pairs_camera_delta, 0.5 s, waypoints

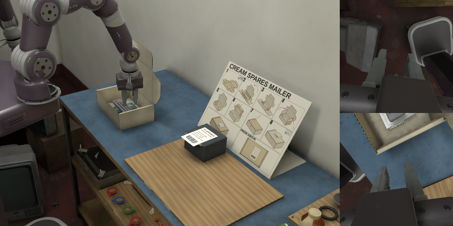R -157 -47 1597, -5 77 64, 97 -12 23, 30. L -622 -182 1760, 12 84 53, 36 46 -81, 36. Base. Camera 1673, 1 -86 -50

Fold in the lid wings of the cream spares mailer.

R: position x=-1 y=-1 z=+1 rotation rx=+0.4 ry=+0.6 rz=+0.0 grip=+1 | L: position x=-1 y=+0 z=+1 | base forward=+20 left=+89 turn_left=-14.7
